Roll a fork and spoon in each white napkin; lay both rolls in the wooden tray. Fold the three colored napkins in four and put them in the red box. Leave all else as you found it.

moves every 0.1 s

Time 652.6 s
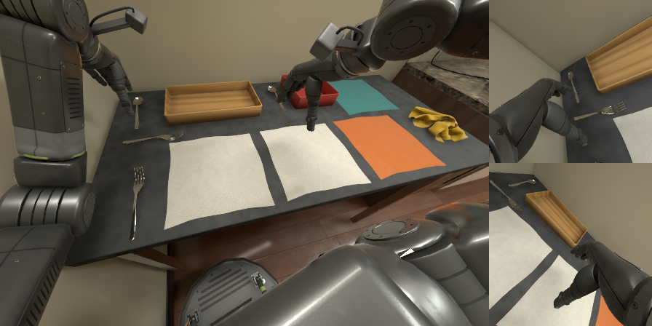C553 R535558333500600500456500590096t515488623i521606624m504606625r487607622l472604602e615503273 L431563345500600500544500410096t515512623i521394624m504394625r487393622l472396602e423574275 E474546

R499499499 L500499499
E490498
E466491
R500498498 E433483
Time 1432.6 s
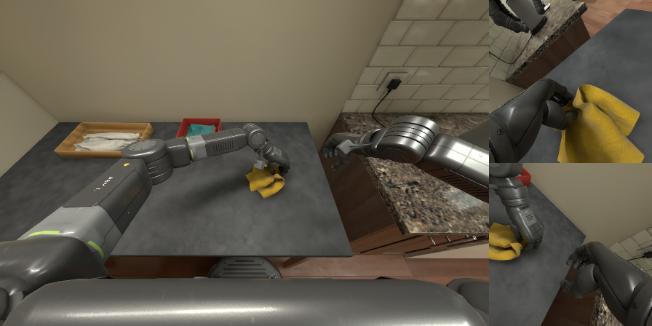C553 R572606331500600500486500599034t515522624i521571625m504571625r488571621l473574609e636563256 L534642343500600499400500499020t515468623i522435625m504433625r487434622l471431610e441582311 E500553

Li499487501r501491499l501492499
Lt500507501i500495501m500497500r500495499l502495499
hold
Li500501500
Lt500499500
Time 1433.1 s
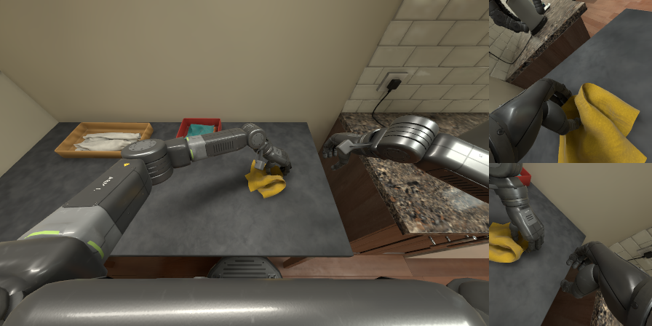C553 R572606331500600500486500599034t515522624i521571625m504571625r488571621l473574609e636563256 L534642343500600499400500499038t515479625i521427626m504427625r487427621l473425609e441582311 E500553

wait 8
L499492499
L499486499
L498482500
L497483499
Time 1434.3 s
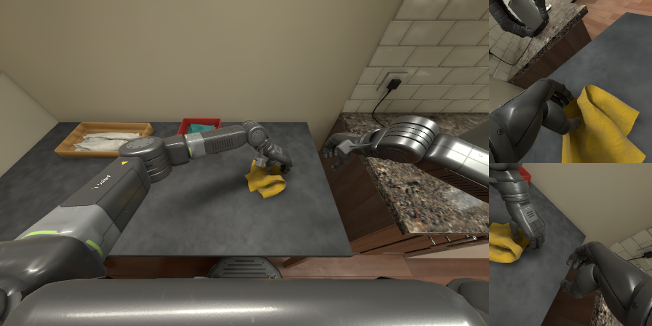C553 R572606331500600500486500599034t515522624i521571625m504571625r488571621l473574609e636563256 L534638343500600500400500499038t515479625i521427626m504427625r487427621l473425609e441580312 E500553

L496483499500497500500
L496484498500493500500
L495484498500489500500
L492483497500486500500e486485503
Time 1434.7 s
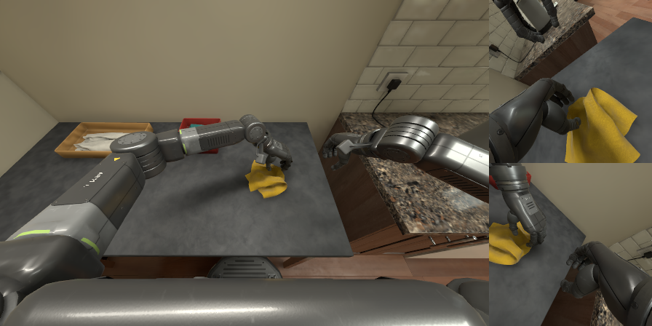C553 R572606331500600500486500599034t515522624i521571625m504571625r488571621l473574609e636563256 L533632343500600499400500491038t515479625i521427626m504427625r487427621l473425609e437576312 E500553

L490483497500484500500
L489483496500483500500
L488487495500483500500
L488489496500482500500
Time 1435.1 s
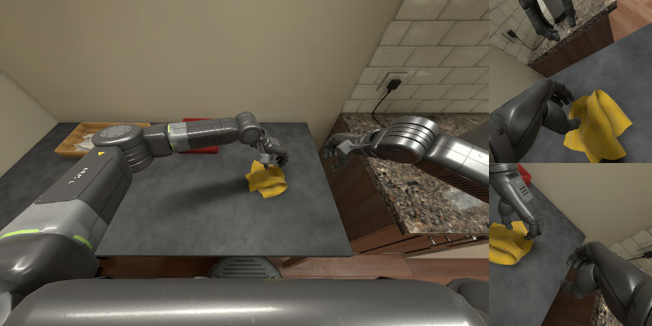C553 R572606331500600500486500599034t515522624i521571625m504571625r488571621l473574609e636563256 L529626342500600500405500469038t515479625i521427626m504427625r487427621l473425609e431571313 E500553

L488494495500481500500
L488497495500481500500
L488499495500481500500
L489499495500480500500
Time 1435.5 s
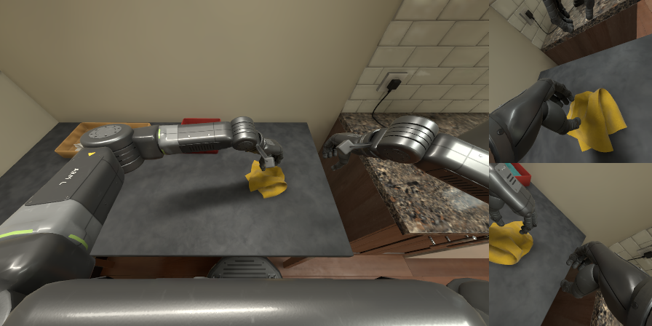C553 R572606331500600500486500599034t515522624i521571625m504571625r488571621l473574609e636563256 L525625340500600500414500449038t515479625i521427626m504427625r487427621l473425609e426571312 E500553

L490499495500480500500
L489499495500480500500e499502499
L489499496500481500500
L490500496500482500500
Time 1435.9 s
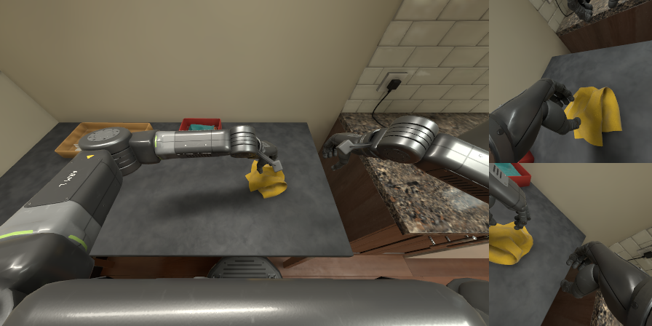C553 R572606331500600500486500599034t515522624i521571625m504571625r488571621l473574609e636563256 L521625339500600500433500425038t515479625i521427626m504427625r487427621l473425609e425573311 E500553

L491501495500483500500
L491501494500483500500
L491500495500484500500
L492501495500485500500
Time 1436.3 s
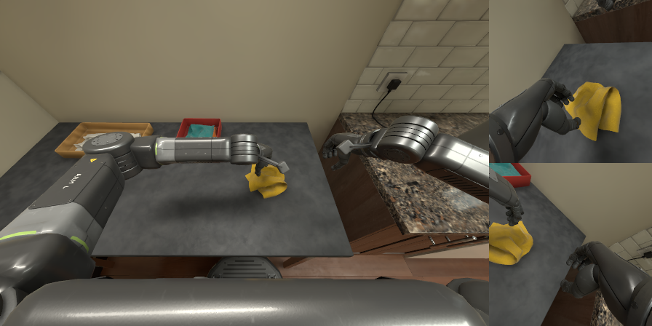C553 R572606331500600500486500599034t515522624i521571625m504571625r488571621l473574609e636563256 L517625337500600500452500412038t515479625i521427626m504427625r487427621l473425609e425576311 E500553

L493501496500486500500
L493501496500487500500
L493501496500488500500
L493502496500488500500
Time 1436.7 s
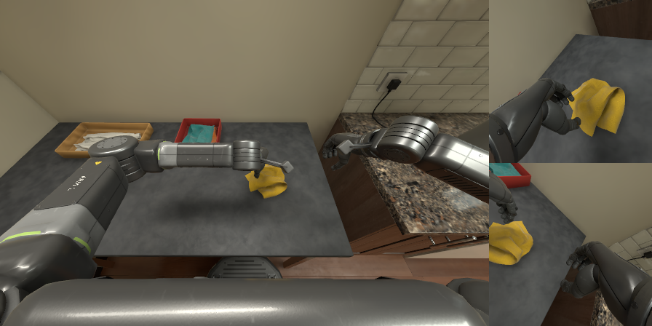C553 R572606331500600500486500599034t515522624i521571625m504571625r488571621l473574609e636563256 L515626336501600500469500405038t515479625i521427626m504427625r487427621l473424609e427578310 E500553

L494502496500488500500e506502501
L495502496500490501500
L496501497500493501500
hold
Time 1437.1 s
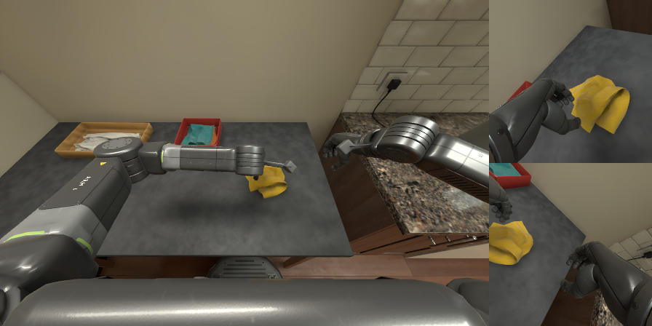C553 R572606331500600500486500599034t515522624i521571625m504571625r488571621l473574609e636563256 L513627335500600500482500402038t515479625i521427626m504427625r487427621l473425609e429579310 E500553

hold
hold
L499506496500495500500t500497500i500502500m500501500r500501500l500501500
L500513493500489500500t500492498i500504499m500502499
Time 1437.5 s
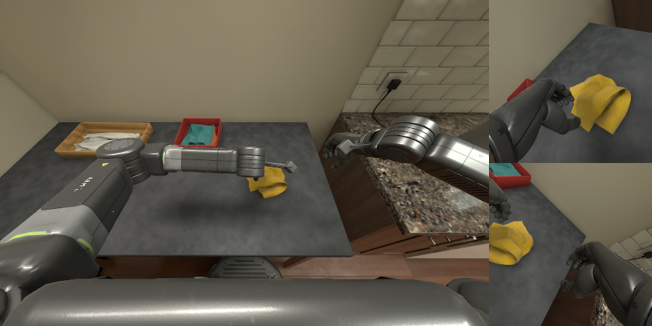C553 R572606331500600500486500599034t515522624i521571625m504571625r488571621l473574609e636563256 L513628334500600500487500401035t515478624i521428625m504427625r487427621l473425609e429580310 E500553

L500518490500485500500t500497500i500502500m500501500l500501500
L500518491500485500500t500502500i500499500m500501500
L499518491501485500500i500499500
L499517491501485500500
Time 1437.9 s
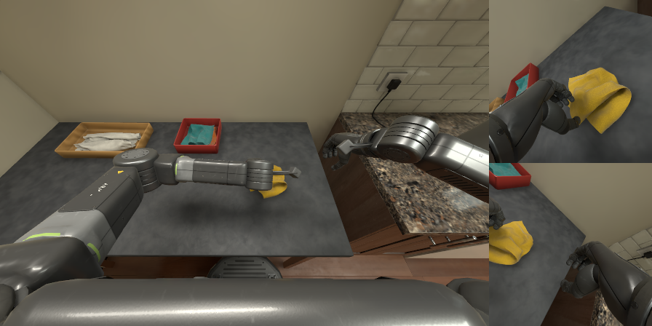C553 R572606331500600500486500599034t515522624i521571625m504571625r488571621l473574609e636563256 L513636330500600500508500400034t515477624i521429625m504428625r487428621l473425609e434587308 E500553

L499511494500490500500
L499504497
hold
hold
L500503500
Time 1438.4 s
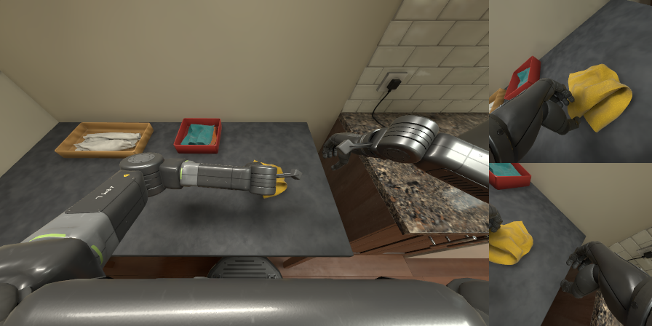C553 R572606331500600500486500599034t515522624i521571625m504571625r488571621l473574609e636563256 L513638329500600500514500401034t515478624i521429625m504428625r487428621l473426609e437590307 E500553

L500507500
L499510499
L499510499e501501499
L499510499
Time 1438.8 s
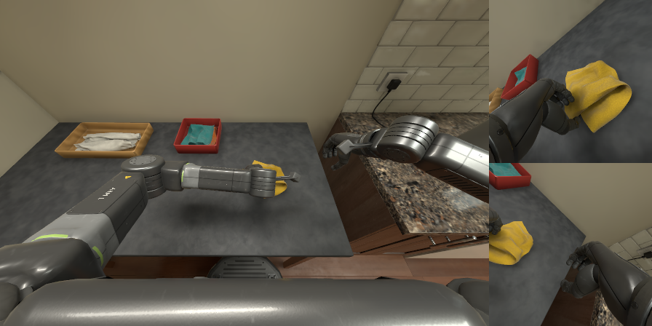C553 R572606331500600500486500599034t515522624i521571625m504571625r488571621l473574609e636563256 L513642330500600500514500401034t515478624i521429625m504428625r487428621l473426609e437591306 E500553

L499508500
L499506499
hold
hold
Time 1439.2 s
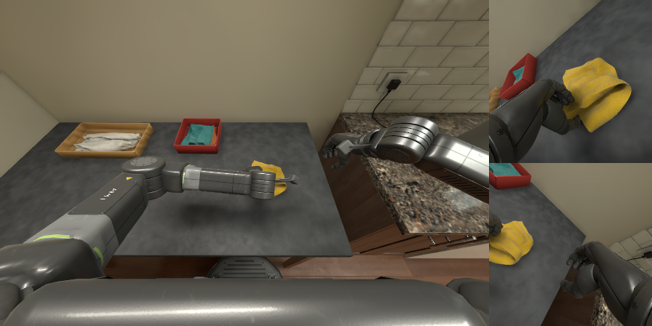C553 R572606331500600500486500599034t515522624i521571625m504571625r488571621l473574609e636563256 L513644329500600500514500401034t515478624i521429625m504428625r487428621l473426609e437592306 E500553

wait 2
L499500500
L499501500
L499502499
L499503499
L499503499
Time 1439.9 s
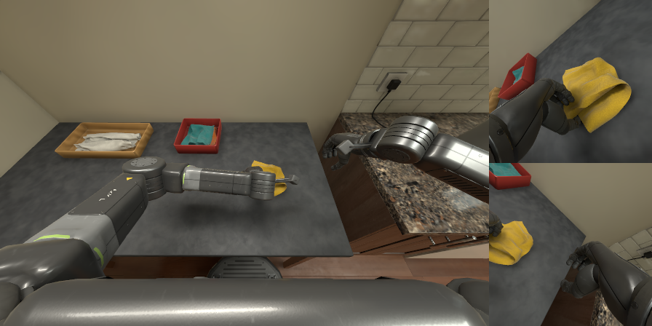C553 R572606331500600500486500599034t515522624i521571625m504571625r488571621l473574609e636563256 L513645330500600500514500401034t515478624i521429625m504429625r487428621l473426609e437592306 E500553

hold
Li500499501
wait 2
L499502499500500500500i500498501
Lm501499501
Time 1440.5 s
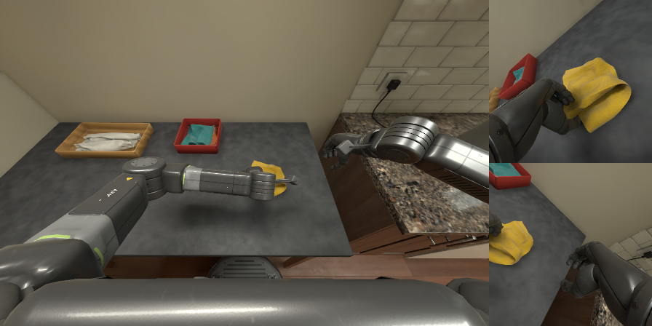C553 R572606331500600500486500599034t515522624i521571625m504571625r488571621l473574609e636563256 L513645330500600501514501401034t515478624i521429626m504429625r487428621l473426609e437592306 E500553

L499502499500500500500i501498500
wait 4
Lm499499500
Li500498500
Li500498501m499499501
hold
Lt500498500i500501500m500502500r500502500l500503500
Lt500496500i500505500m500505500r500505500l500505500
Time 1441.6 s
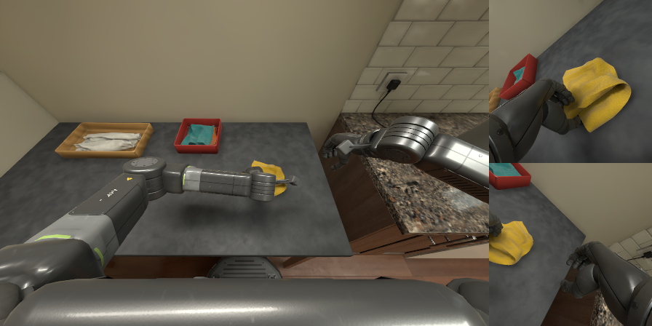C553 R572606331500600500486500599034t515522624i521571625m504571625r488571621l473574609e636563256 L513645330500600502514502401033t515477624i521429625m504430625r487429621l473427609e437592306 E500553

Li500506500m500506500l500505500
Lt500496500m500505500r500505500l500505500
Lt500497500i500506500m500505500r500505500l500505500
Lt500497500i500506500m500505500r500505500l500505500
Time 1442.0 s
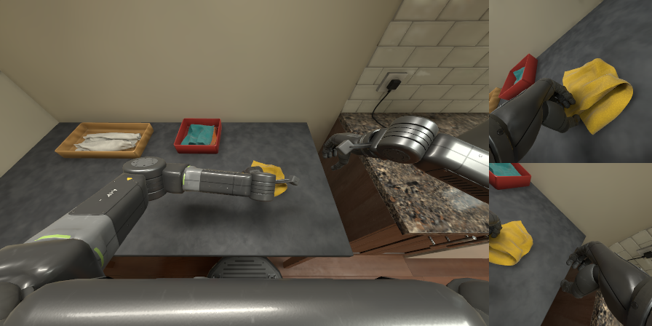C553 R572606331500600500486500599034t515522624i521571625m504571625r488571621l473574609e636563256 L513645330500600502514502401021t516473624i521436626m504437625r487436621l473434609e437592306 E500553

Lt500496500i500506500m500505500r500505500l500505500
Li500506500m500505500r500505500l500505500
Lt500496500i500506500m500505500r500505500l500505500
Lt500495500i500507499m500505500r500505500l500505500
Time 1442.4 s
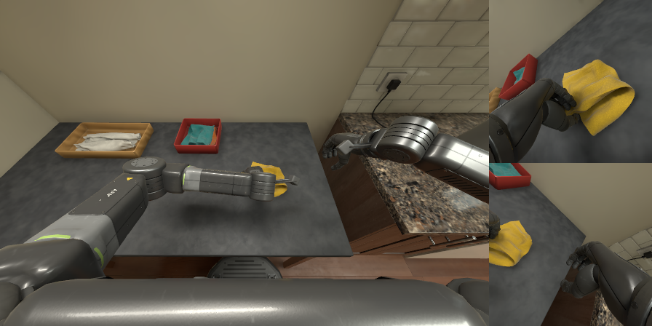C553 R572606331500600500486500599034t515522624i521571625m504571625r488571621l473574609e636563256 L513645330500600502514502401013t516470625i521442626m504442625r487442621l472440609e437592306 E500553

Li500508499m500506500r500505500l500505500
Lt499494500i500507499m500506500r500505500l500505500
Lt499494499i500507499m500506499r500505500l500505500
Lt499493500i500506499m500507500r500505500l500505500
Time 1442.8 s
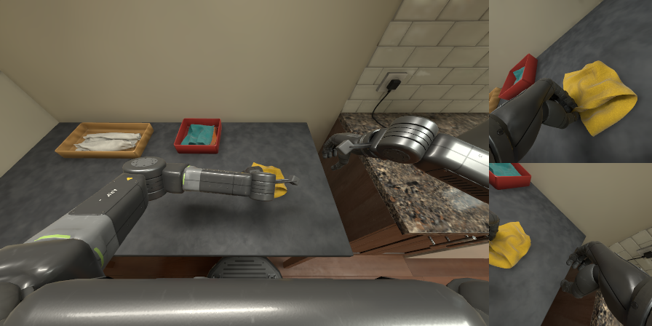C553 R572606331500600500486500599034t515522624i521571625m504571625r488571621l473574609e636563256 L513645330500600502514502401003t515466625i521449626m503448626r487448622l472447609e437592306 E500553

L499502499t500493500i500505499m501506500r500505500l500505500
Lt501492498m501503499r500504500
Lt502477491i498513495m501507496
L499502499t504465483i497519491m501511494
